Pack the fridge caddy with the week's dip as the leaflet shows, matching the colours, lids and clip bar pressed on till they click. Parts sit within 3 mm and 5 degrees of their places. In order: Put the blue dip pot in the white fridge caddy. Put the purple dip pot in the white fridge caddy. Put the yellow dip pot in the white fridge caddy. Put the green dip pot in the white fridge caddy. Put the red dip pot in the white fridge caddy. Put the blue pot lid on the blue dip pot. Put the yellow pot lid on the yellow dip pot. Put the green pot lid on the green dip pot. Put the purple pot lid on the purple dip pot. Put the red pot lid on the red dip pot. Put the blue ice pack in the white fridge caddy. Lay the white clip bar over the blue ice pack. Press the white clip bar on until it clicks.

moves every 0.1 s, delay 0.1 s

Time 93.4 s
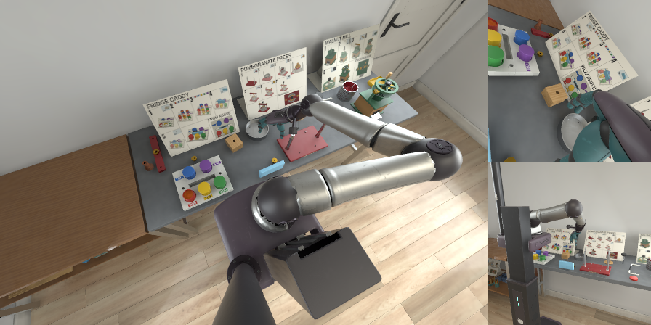C564 R533674371499600499410500544088t515495624i524599626m506599625r490540566l479539560e605592292

R565500518500535499500
R564499518500533499500e496480482
R564499519500532499500
R564500519501531499500
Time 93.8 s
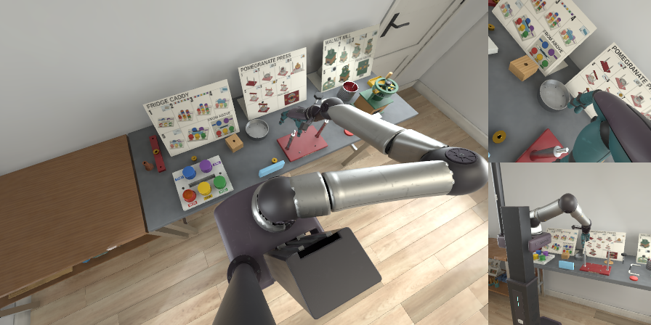C564 R556674377500600499436501577088t515495624i524599626m506599625r490540566l479539560e604585283

R564500519501531499500
R564500519501530499500
R564499519500529499500e492484510
R564499519500528499500e493488514
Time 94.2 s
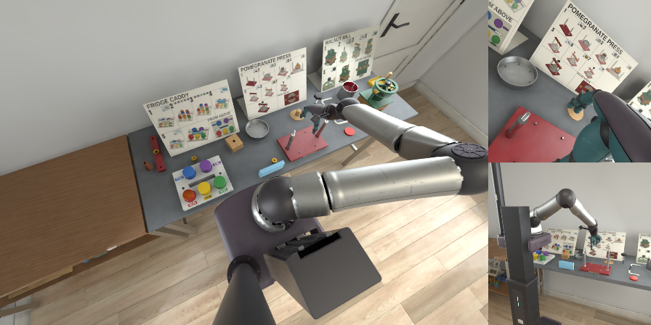C564 R579674384499600499469500595088t515495624i524599626m506599625r490540566l479539560e601579283

R564499519500527499500e493490517
R564499518500526499500e493491521
R564499519500525499500
R564499519500524499500
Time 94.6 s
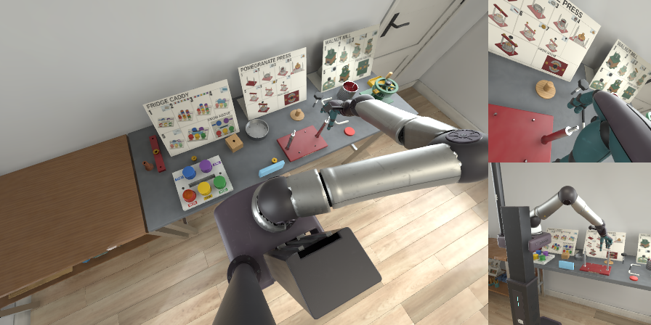C564 R601674390499600499502501600088t515495624i524599626m506599625r490540566l479539560e599575288

R564499519500524499500
R564500519500523499500
R564500519501522499500
R563505519500521499500e501525528
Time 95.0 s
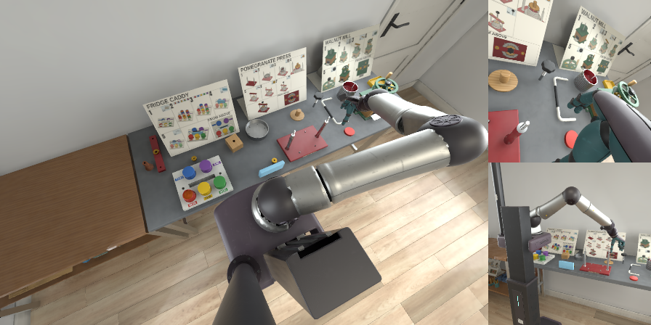C564 R621674396499600499527501596088t515495624i524599626m506599625r490540566l479539560e598576297

R562511518500520499500e501532530
R556524516500519499500e501540533
R549536514500517499500
R536549511500516499500
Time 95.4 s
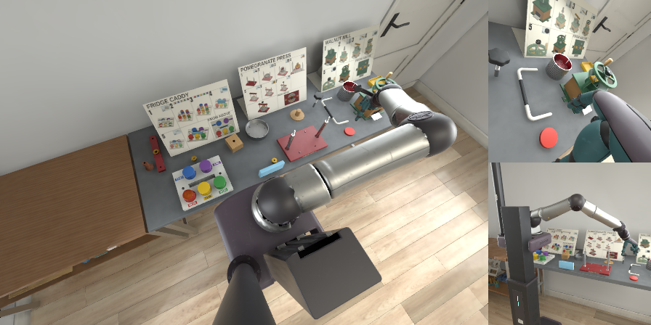C564 R646677403499600499553501585088t515495624i524599626m506599625r490540566l479539560e598586307

R525559507500514499500
R512565503500512499500
R504565501500511499500
R499556500500508499500
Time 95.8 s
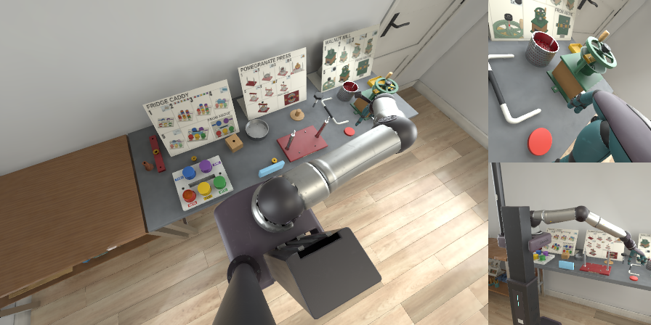C564 R657696406499600500567501574088t515495624i524599626m506599625r490540566l479539560e597604318

R498543499500506499500
R498526498
hold
R499503499
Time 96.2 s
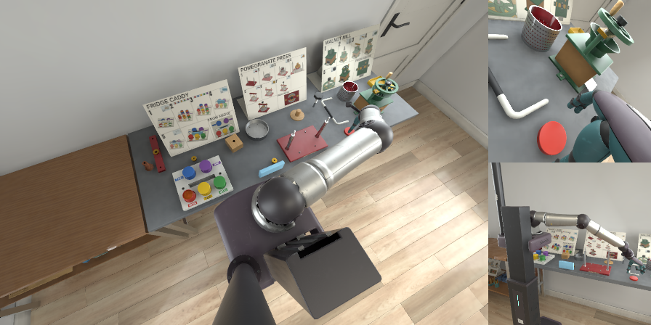C565 R657712406500600500573501568088t515495624i524599626m506599625r490540566l479539560e594615324

hold
hold
R498509499t500506500i500496499m500495500
R498519498
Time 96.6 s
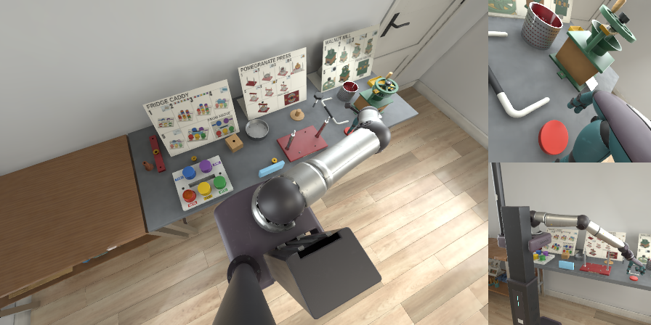C564 R658713406500600500573500568088t515495624i524599626m506599625r490540566l479539560e594616324

R497526498t500506500i500496500m500495500
R498524499t500506500i500494500m500495500
R499516499t500506500i500494500m500495500
Rt500506500i500495500m500495500
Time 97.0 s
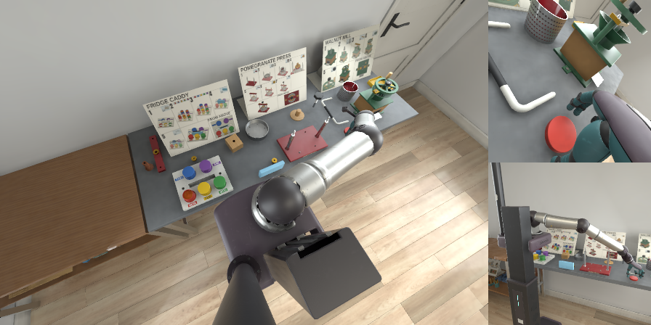C564 R657720406500600499573501568074t515503624i524593625m506592625r490540566l479539560e592623325

Rt500505500i500494500m500495500
Rt500505500i500494500m500495500
Rt500505500i500495500m500495500
Rt500504500i500495500m500495500
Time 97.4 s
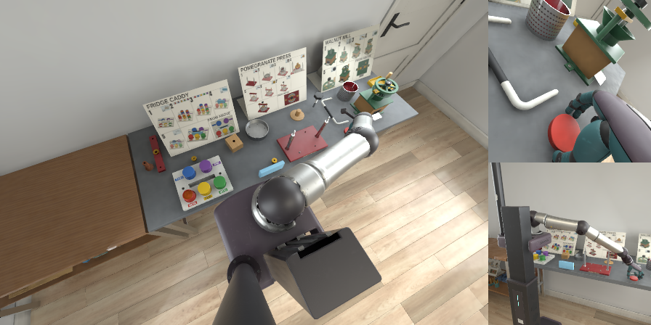C564 R657722406500600500573500568060t515510624i524584625m506585625r490540566l479539560e592625325

Rt500504500i500495500m500495500
Rt500499500i500499500m501500500
Rt500509500i499497500m500497500r500500499l500500499
Rt501519498i499493500m500493499r500500497l500500497
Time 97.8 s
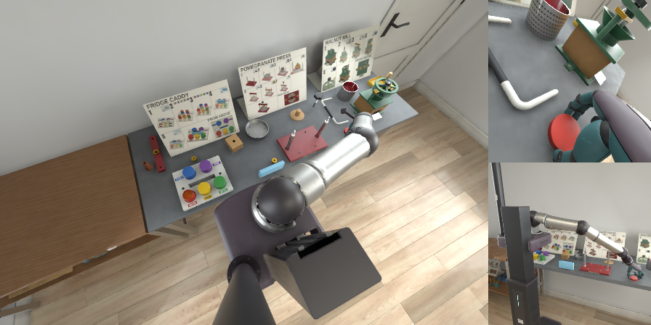C564 R657722406500600500573500568056t515511624i524581625m506582625r490540566l479539560e592625325

Rt502525496i499489499m500490498l501500497
Rt502523496i499488499m500489498r500500497
Rt502523495i499486498m500487497r500500497l501501497
Rt501523496
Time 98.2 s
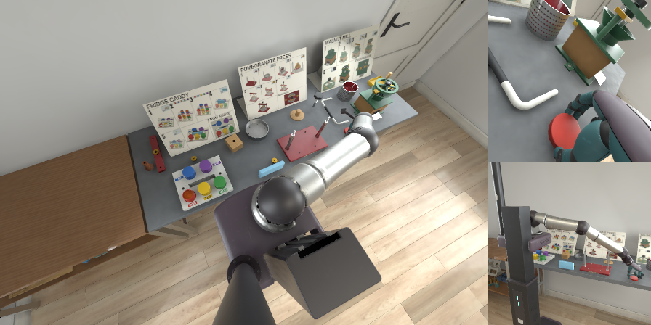C564 R657722406500600500573500568052t515514624i524582626m506582625r490540562l479539556e592625325

Rr500500497l500500498
Rr500500497l500500498
hold
R498498499
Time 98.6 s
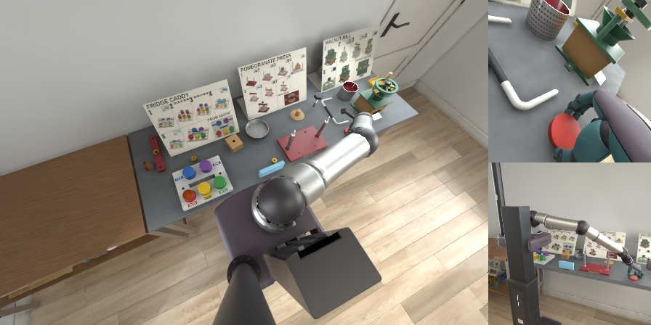C564 R657722406500600500573500568052t515514624i525581625m506581625r491540559l479540554e592625325

R497498499r499501498l500501499
hold
hold
Rt502524496r500502499l500501499
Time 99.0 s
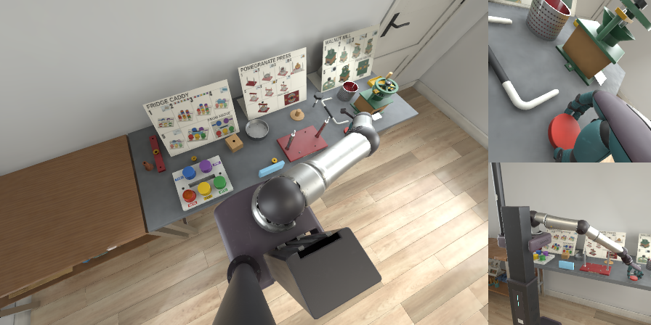C564 R657722406500600499573500568052t515514624i525581625m506581625r490542556l478541551e592624325

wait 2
R499485499e505488495
R499470499
R500451499501500500500
R499439498
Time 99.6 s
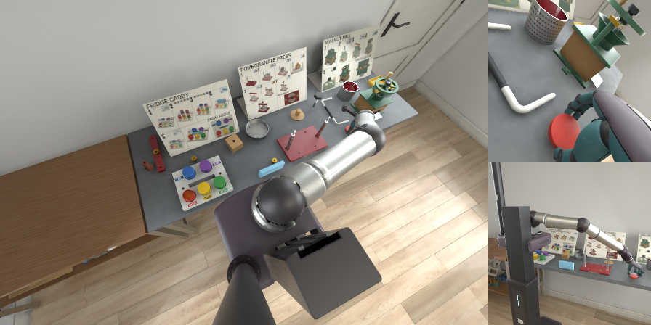C565 R657716406500600500573500568052t515514624i525581625m506581625r490542556l478542551e593620324

R499432498
R498429498
R493430497
R486432495e496445484
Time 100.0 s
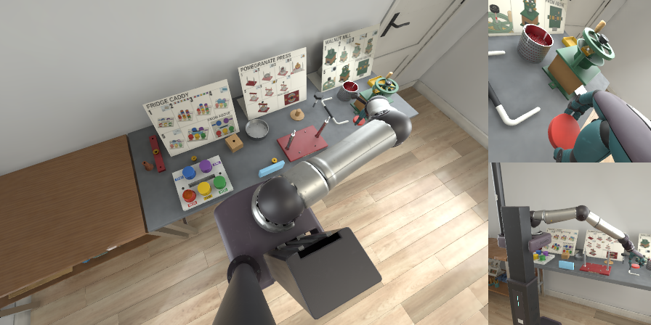C564 R656694406500600500573500568052t515514624i525581625m506581625r490542556l478542551e595601321

R474438490500498500500
R462447486500497500500
R449461483500496500500
R441475480499495501500
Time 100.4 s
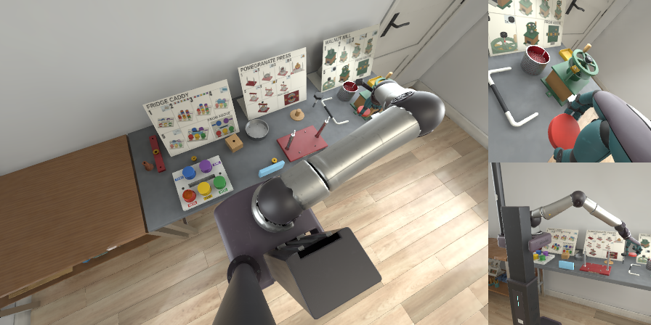C564 R647673403501600501572499570052t515514624i525581625m506581625r490542556l478542551e592580315

R435488478499494501500t503524496m500489498
R433495477499494501500e462454502
R432499477500494500500e455458509
R432500478500494500500e446462516
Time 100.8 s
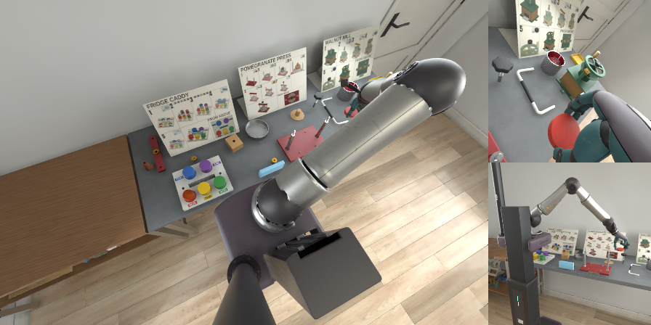C564 R626669396500600500567500574052t516514624i525581625m506581625r490542556l478542551e580560314

R431501478500493501500e435467524
R431501478499492501500e424472529
R432500477499492500500e421479528
R433499477500491500500e425484520
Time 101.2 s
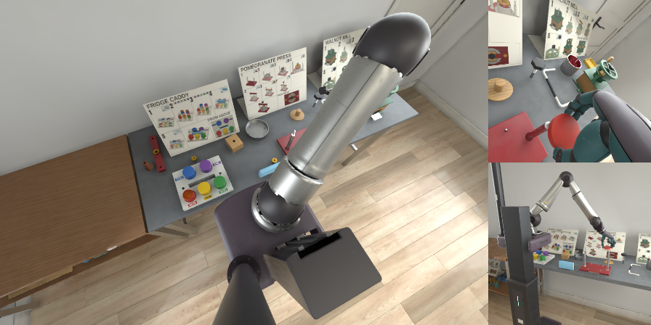C564 R602669389500600500560500580052t516514625i525581625m506581625r490542556l478542551e558548322

R434499476500491500500e433487511
R435499476500490500500e442489502
R435500476500490500500e448490496
R434500477500489500500e453490491
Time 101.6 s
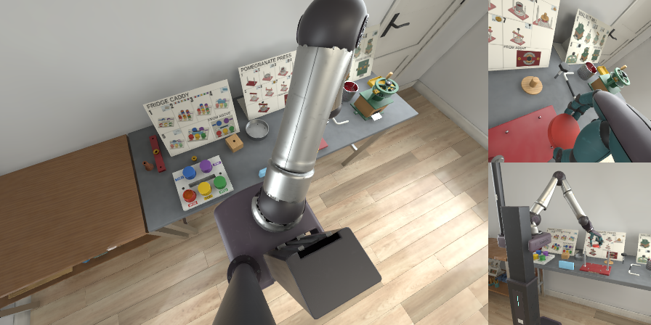C564 R579669381500600501551499586052t516514625i525581625m506581625r490542556l478542551e533543328

R434500476500488500500e457491488
R434500476499486500500e461491485
R435500475499485501500e464491483
R435500476499485501500e466492481
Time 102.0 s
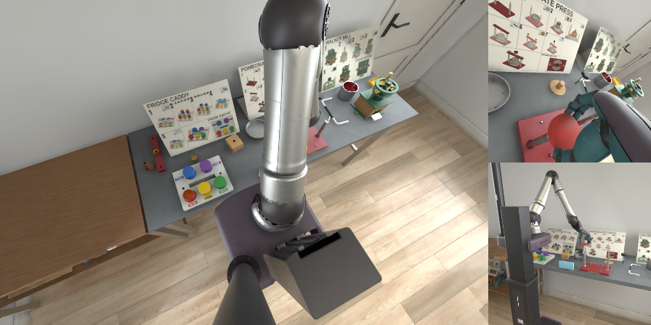C564 R559669375501600501539499592052t516514625i525581625m506581625r490542556l478542551e517539325

R435500475500484501500e469492479
R434500475500483500500
R435500474500482500500t501524496
R435500474500480500500
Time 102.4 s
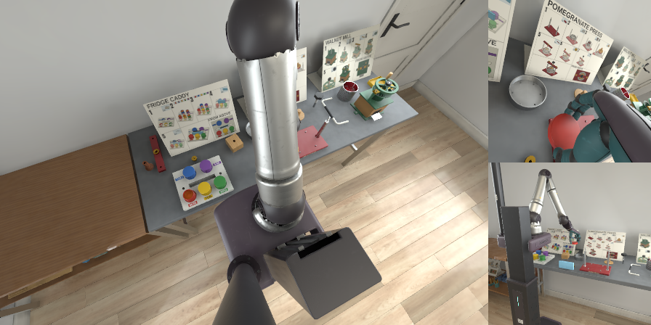C564 R533669366501600500519499598052t516514625i525581625m506581625r490542556l478542551e505537318

R436500474500479501500
R436500473500479501500
R437500473500478501500
R437500472500477500500
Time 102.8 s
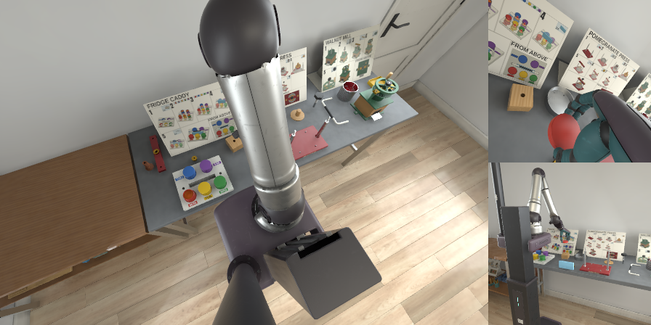C564 R514669359500600501497499600052t516514624i525581625m506581625r490542556l478542551e498535309

R437500472500476500500
R437500471500476500500
R438500469499477501500e486498475
R439500468499477501500
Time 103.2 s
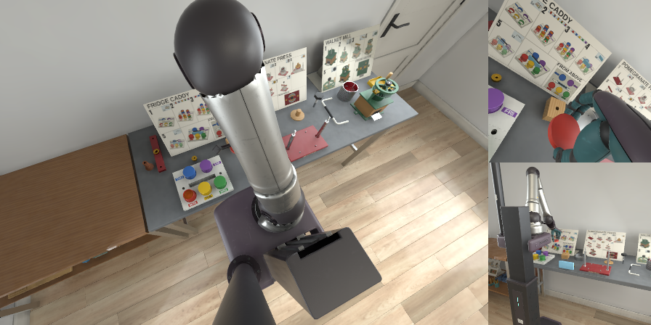C564 R488669348501600501466499594052t516514624i525581625m506581625r490542556l478542551e492533300

R439500467500477501500
R440499465500476500500
R442499462500477500500
R445499460500477500500
